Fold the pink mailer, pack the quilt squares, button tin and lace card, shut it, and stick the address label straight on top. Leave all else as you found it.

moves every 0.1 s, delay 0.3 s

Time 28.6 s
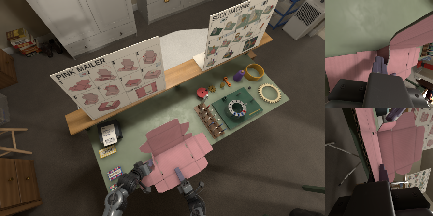C568 R516733250454506589497400506007e562645182 L483721260536582544583450525000e443633159 E500568

L515506517500505513500e500516528
L509509517500504512500e500516529
L506510515500504510500
L503509512499504507500
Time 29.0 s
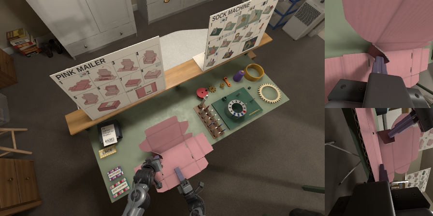C568 R516733250455506589497400506007e561645182 L491722266521588543593468520000e447638167 E500568

L501507509499504505500
L500505505500503503500
L501501501501503501500
L506492489501504501500
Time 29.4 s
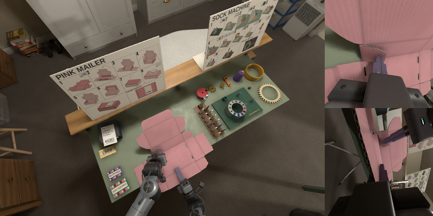C568 R516733250455506589497400506007e561645182 L493726271513590542597479515000e448641174 E500568

L510482476501506501500
L509477468501509501500
L505475466501512502500
L502476464501514502500
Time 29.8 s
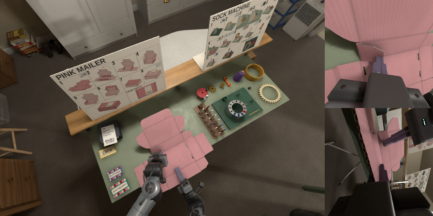C568 R516733250455506589497400506007e561645182 L495722267514590542598481508000e446640172 E500568

L501479464500514500500
L500488478499509500500
L500497494
hold
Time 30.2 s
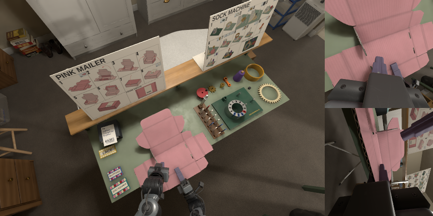C568 R516733250455506589497400506007e561645182 L496712251521589540598483488000e436635161 E500568

L500500500
hold
R500500500499500500511 L499500499
L498500495501503500500
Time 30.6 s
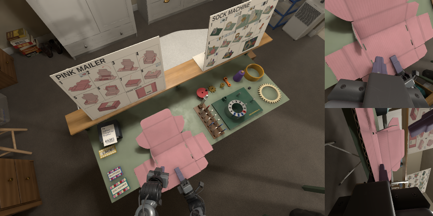C568 R516733250454506589497400506007e561645182 L496711249522590539597483485000e435635160 E500568

R501500499500499500500 L496499490501507501500
R506500496501493501500 L495498488501508501500
R513500492502486502500 L496497488501508501500
R518500491502482501500 L497498488501508501500
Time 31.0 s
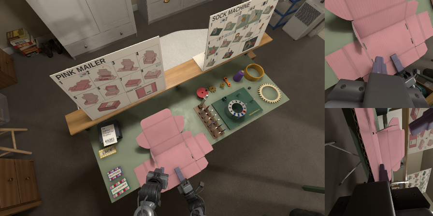C568 R516733250454507588497400506018e562645181 L495711247523590538597484480000e432634159 E500568

R516500490502482502500 L495498488501508501500
R515499490503482502500 L495499488500509501500
R514499490503483502482 L495499489500508501500
R510500494501490501500 L495499489501508501500
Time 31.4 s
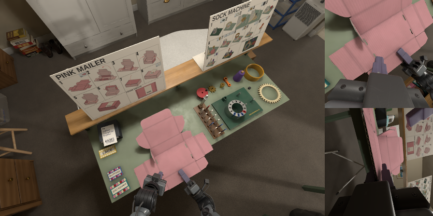C568 R522733247436504577498400503018e571645185 L494710242526589537594485469000e427632157 E500568

R503500498499497500500 L495499488501508501500
R499499500495499498500 L494499488501508501500
R500498501490500495500 L496499490501508501500
R501497501485500492500 L497500490501508501500
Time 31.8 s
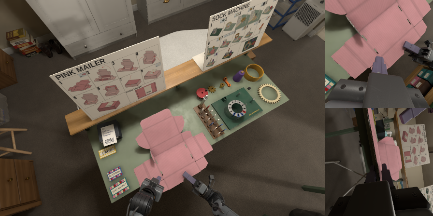C568 R527733243423500564500400500014e579645192 L491709237529589534590487457000e420630156 E500568

R499496500481500490500 L496501490501508501500
R499495501478500489500 L495502491501508501500
R499495501475500488500 L495502491501508501500
R498496501473499487500 L495502491501508501500
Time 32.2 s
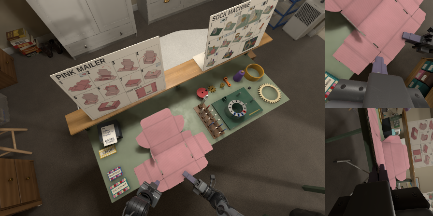C568 R526731244424522561489403521007e597637188 L489709232532590531583490445000e412628156 E500568

R498496502473499487500e526482510 L496503491502508501500
R497496503473499487500 L495504492502508501500
R497497503472499487500 L495504492501509500500
R496498504472500487500 L495504493501508500500
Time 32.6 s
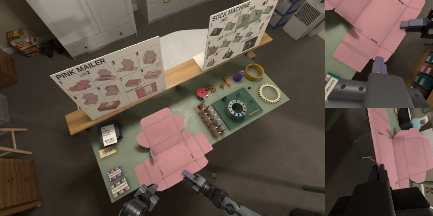C568 R526729245431553549474418552007e609629189 L487710228534589529577492436000e407627156 E500568

R496498505473500487500 L495504493501508501500
R497499505473499487500 L496504492501508501500
R497500506472499487500 L495505493502508500500
R496501506473500487500 L495505494502508500500
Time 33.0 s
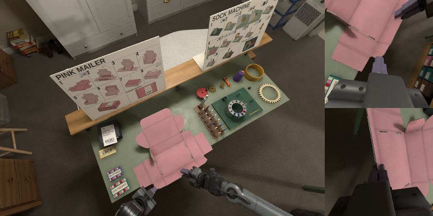C568 R524727246447583518460457581007e614626200 L485712224537589526567495426000e401625159 E500568

R496502506474500488500 L495505493501508500500
R497503505475500488500 L496505493501508500500
R496504505477500489500e457511552 L495505493502508501500
R496504504480499490500e462503550 L496504493502508501500
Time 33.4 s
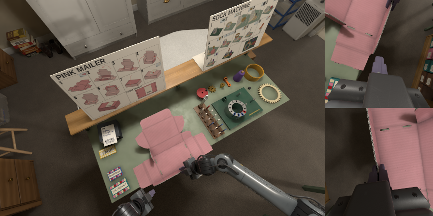C568 R524726248461591487455494589007e608632213 L483714222539589525558497419000e397624160 E500568

R497504502485499493500e471499540 L497505493501508500500
R499503499497500498500e497496515 L503509499
R500503496508500504500e520495489 L510513506500501500500
R501503493515500508500 L515514508
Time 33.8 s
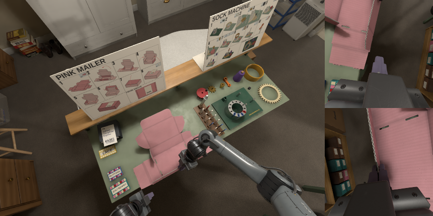C568 R522726251476587457457530585007e589636237 L481717218542588521546500411000e392623163 E500568

R501503494517500510500 L514513510
R501502495515500509500 L512511510
R500502496511501506500 L509509510
R499502498505501504500 L504505506
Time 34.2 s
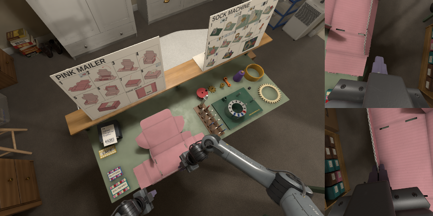C568 R523726249469591472455512588007e597634232 L486722221542588521545500411000e397627165 E500568

hold
hold
L500500500
L500500501
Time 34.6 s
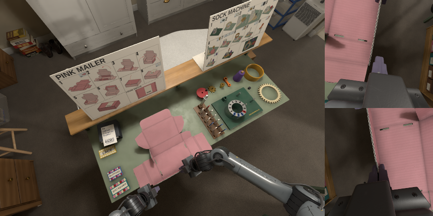C568 R524726248463592485455496589007e607631222 L489725225542588521545500411000e402632168 E500568

L499501506
L497502511
L494502512
L492501513
L491500516
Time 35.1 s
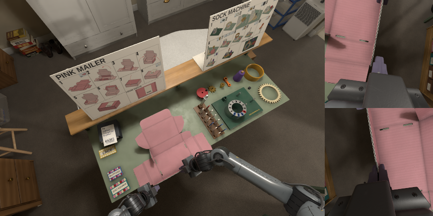C568 R524726248463592485455496589007e607631222 L489725227542588521545500411000e402633169 E500568

L493499520
L497499523
L503499524
L509500523
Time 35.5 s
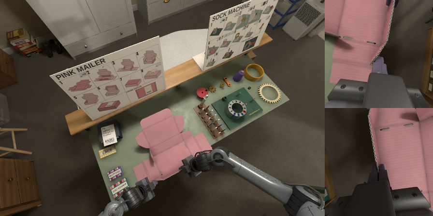C568 R523726248463592485456496589007e607631222 L486726233542588521545500411000e401633171 E500568

L514500521
L517499516
L519499511500501500500
L521500507
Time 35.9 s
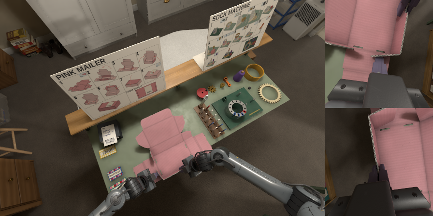C568 R523726248462591485455496589007e607631222 L489725244542588521545500411000e405638178 E500568

L521500504
L520500498
L518500495
L514500494
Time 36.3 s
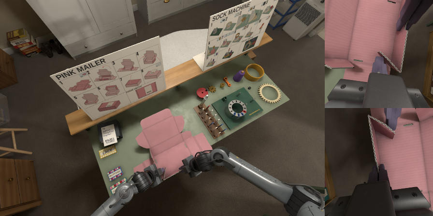C568 R523726248462591485455496589007e607631222 L498725248542588520544500410000e412642182 E500568

L510500495
L506500496
L503500497
L497497501500500501500
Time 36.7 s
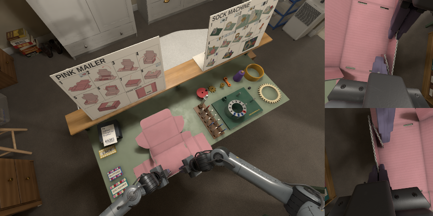C568 R523726248462591485455496589007e607631222 L504725246542588521545500410000e415643182 E500568

L490492506499500503512
L480482513495500509500
L473474518492500515500
L470472520491500518500
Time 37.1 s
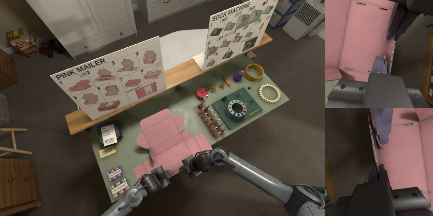C568 R523726248462591485455496589007e607631222 L504724246541589520544500410000e415643182 E500568

L469475521490500519500
L468485525490500519500
L469496527491500517500
L481507516495500510500
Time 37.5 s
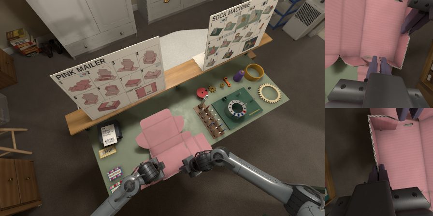C568 R523726248462591485455496589007e607631222 L492713254520598510545500410012e416644186 E500568

L495513501
L502510490
L505506487
L507506486
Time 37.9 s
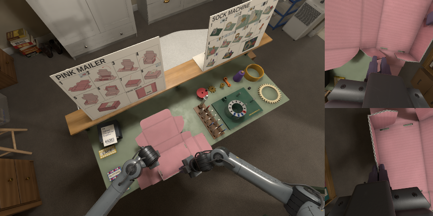C568 R523726248462591485455496589007e607631222 L482713262501600500545500410012e424647194 E500568

L507507486
L507508486
L507508485
L506510486
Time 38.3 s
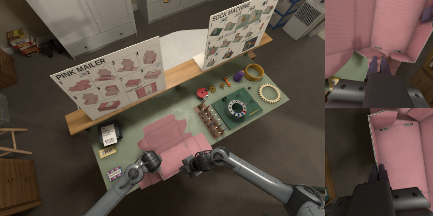C568 R523726248462591485455496589007e607631222 L485715256500600500545500410012e421647194 E500568

L505511488499500500500
L503510493
L501509498
hold
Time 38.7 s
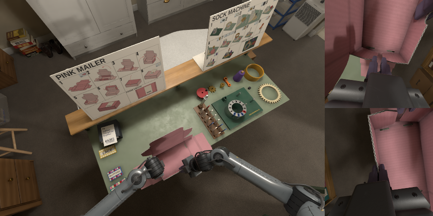C568 R523726248462591485455496589007e607631222 L488719250500600500545500410012e418646195 E500568

hold
R501500499500500500500
hold
hold
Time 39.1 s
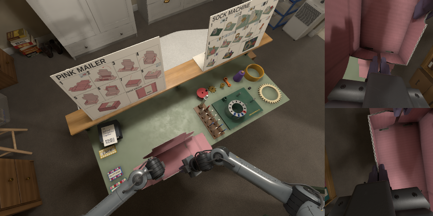C568 R523726248463591485455497589007e607631222 L488720250500600500545500411010e418646195 E500568

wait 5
R501500499500500500515
hold
hold
hold
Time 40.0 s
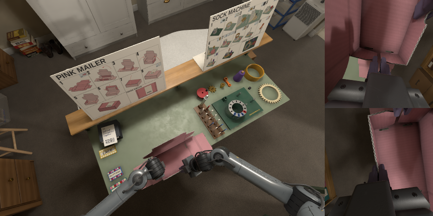C568 R523726248463592485455496589007e607631222 L488720250500600500545500411010e418646195 E500568

hold
R500491501
R502476501
R510469504
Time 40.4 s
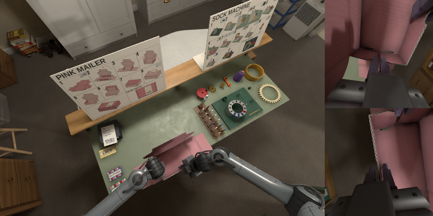C568 R524726248463592485455496589022e607631222 L488720250500600500545500411010e418646195 E500568

R519470507
R533481507497500502497
R548496503494500505500
R553507504494500505500
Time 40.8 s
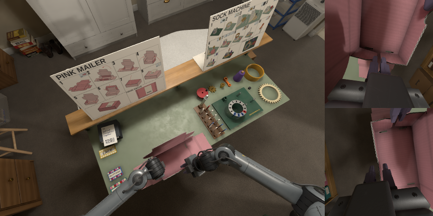C568 R528714250463592485455496589022e613625222 L488720250500600500545500411010e418646195 E500568

R548512507
R538516510
R530521514
R520522516500500499478
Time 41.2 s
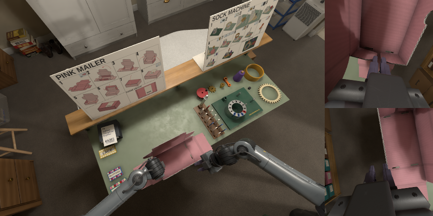C568 R547714252458588479455500589022e621618221 L488720250500600500545500411010e418646195 E500568

R510519515
R501513510
R494507506
R493503507499502499500
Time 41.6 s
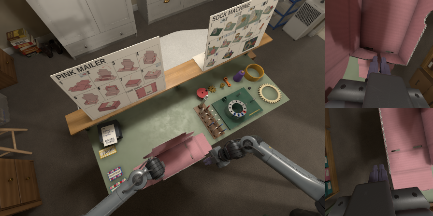C568 R558723258458588479455500589000e621617223 L488720250500600500545500411010e418646195 E500568

R495500511498505499500
R494499515497507498500
R490499516496507498500
R484498516497508498500 L500507497
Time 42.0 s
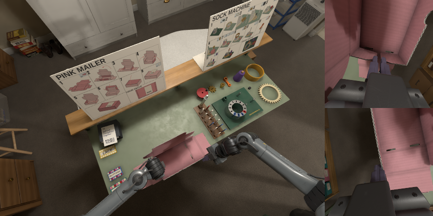C568 R556726263458588479457501590000e617621226 L488720250500600500545500411010e418646195 E500568

R479499513497508498500
R477499508496508498500
R477499504496509498500
R478500497496509498500
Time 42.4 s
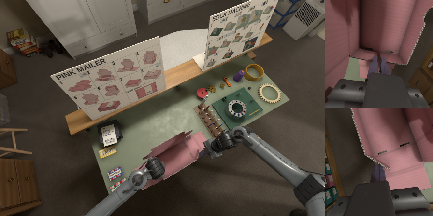C568 R549725270458588479470508595000e611624232 L488720250500600500545500411009e418646196 E500568

R477500491496508498500
R480500487496508498500
R483500482496508499500
R488501480497507499500
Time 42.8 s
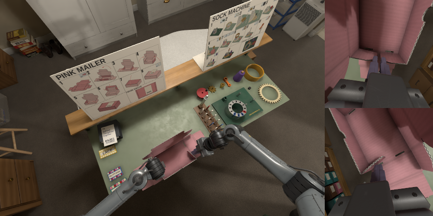C568 R539725270458588479483515597000e606628232 L488720250500600500545500411010e418646195 E500568

R492501482497506498500
R496501486497505499500
R497501490498504499500
R499501493498503499500
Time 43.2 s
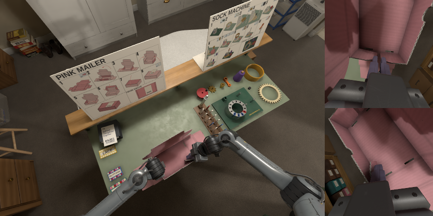C568 R533725262458588479494520598000e606630228 L488720250500600500545500411010e418646195 E500568

R499500495499502500500
R500499499498504499500
R502496504496507498500
R503490515495510498500
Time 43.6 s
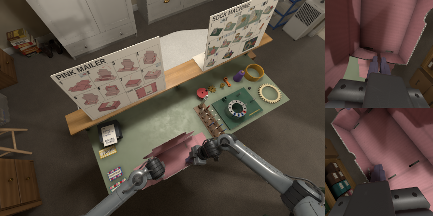C568 R532725260458588479499523597000e606630226 L488720250500600500545500411010e418646195 E500568

R504485526494512497500
R502486524496510498500 L500507498
R501494510498504499500
hold
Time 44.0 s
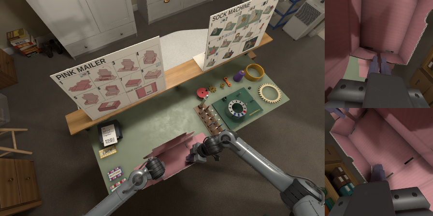C568 R533721266458588479514529594000e605630229 L488720250500600500545500411010e418646196 E500568

R500500499
hold
hold
R508489516495510503500
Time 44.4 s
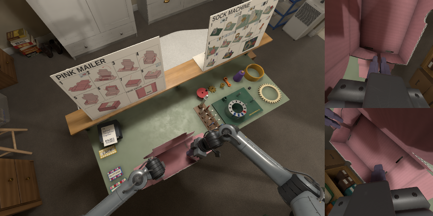C568 R533719269458588479518531593000e605630231 L488720250500600500545500411010e418646195 E500568

R517480532490519507500
R524486541489520507500
R523497542489518506500
R513503543489516505500e485491537
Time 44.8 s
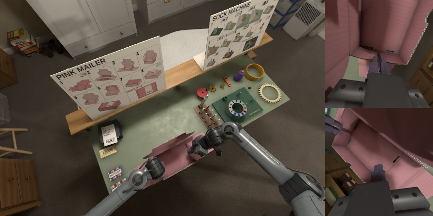C568 R537715276451584479529539587000e606628232 L488720250500600500545500411010e418646195 E500568

R505507543491514504500e480487544
R496514535495510502500e473492538
R489520522497506500500e468499527
R488517505499503499500
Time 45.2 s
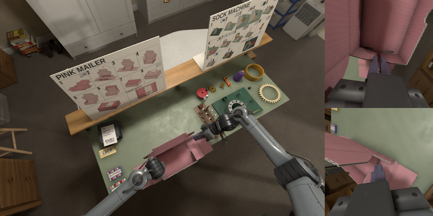C568 R543715293440577480544553572000e602626243 L488720250500600500545500411010e418646195 E500568

R493510492
R504506482501503497500
R511503477503505495500
R511503471506507492500
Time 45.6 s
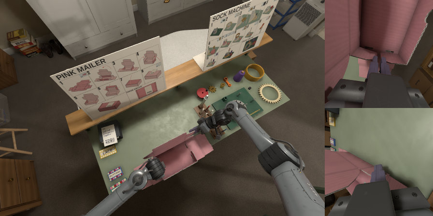C568 R539722299437576482549556566000e591625254 L488720250500600500545500411010e418646195 E500568

R504504469507510489500e530507443
R495505468508511486500
R487505472509511483500
R483505478511512482500
